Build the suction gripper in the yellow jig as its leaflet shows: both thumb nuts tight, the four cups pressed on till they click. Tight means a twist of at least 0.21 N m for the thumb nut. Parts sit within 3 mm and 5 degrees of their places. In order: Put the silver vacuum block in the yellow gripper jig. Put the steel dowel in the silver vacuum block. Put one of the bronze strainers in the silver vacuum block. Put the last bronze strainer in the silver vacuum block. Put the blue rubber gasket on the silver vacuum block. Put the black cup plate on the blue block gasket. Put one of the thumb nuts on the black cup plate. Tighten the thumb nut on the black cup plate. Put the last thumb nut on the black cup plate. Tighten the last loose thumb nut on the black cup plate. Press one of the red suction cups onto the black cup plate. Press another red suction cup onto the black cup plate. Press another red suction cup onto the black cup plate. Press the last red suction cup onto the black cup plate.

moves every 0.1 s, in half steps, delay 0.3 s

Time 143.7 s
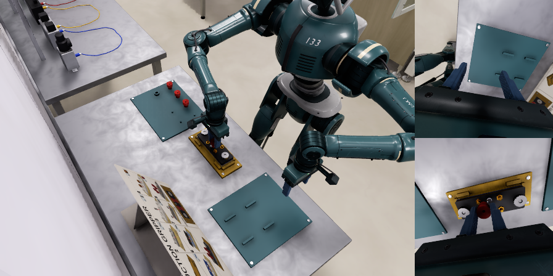C552 R508738429500600500443500582026e490682504 L570721375500600500418500442069e645660372

hold
R500504500
R500508500
R500510502
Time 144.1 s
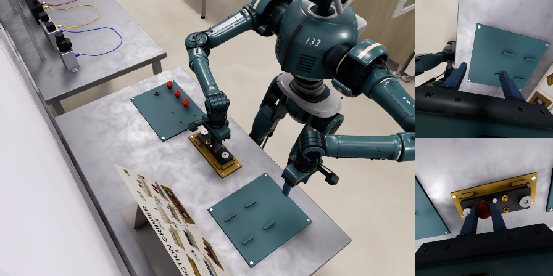C552 R508739428500600499443500582026e491682501 L570721375500600500418500442069e645660372

R500512502
R500512502502500502500
R502512500
R500512500
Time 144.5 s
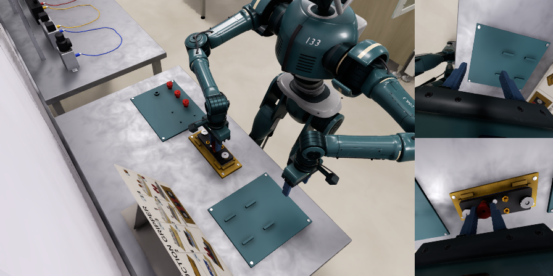C552 R508740428500600499443500582026e491683501 L570721375500600500418500442069e645660372

R500512500
R500512500
R500512500
hold
